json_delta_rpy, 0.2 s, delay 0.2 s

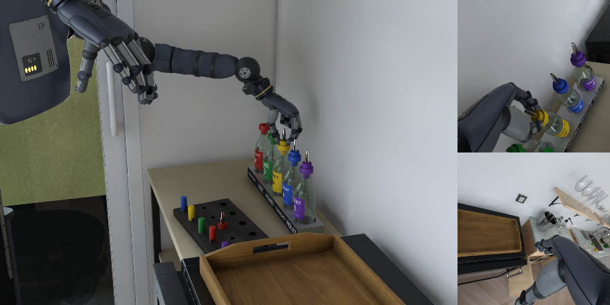R 455 -256 565, 0 0 -100, 100 0 0, 96, tips 15 -12 123, 21 106 124, 4 106 125, -13 107 122, -28 104 102. L 485 576 204, 3 -1 -100, -98 -18 -3, 15, tips 14 -31 123, 23 -60 125, 6 -62 124, -10 -43 56, -22 -42 51. Base. Camera 939 -1048 819, -33 87 -36, 93 36 0

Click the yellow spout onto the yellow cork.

{"left": {"position": {"x": -0.2, "y": 0.2, "z": 0.3}, "rotation": {"roll": 0.4, "pitch": 0.7, "yaw": 0.0}, "grip": 0.19, "thumb": {"thumb_x": -1.0, "thumb_y": 10.2, "thumb_z": 2.1}, "index": {"index_x": 1.1, "index_y": -6.5, "index_z": 1.3}, "middle": {"middle_x": 0.4, "middle_y": -6.2, "middle_z": 1.2}}}
